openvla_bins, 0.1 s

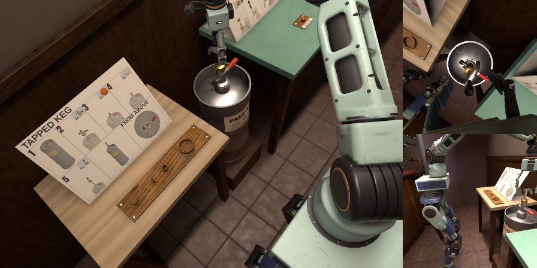R 62 -294 962, 11 49 86, -16 -85 51, 95. Base. Camera 894, -12 -49 -86

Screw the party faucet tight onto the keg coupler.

128 128 128 123 109 94 195 128 128 128
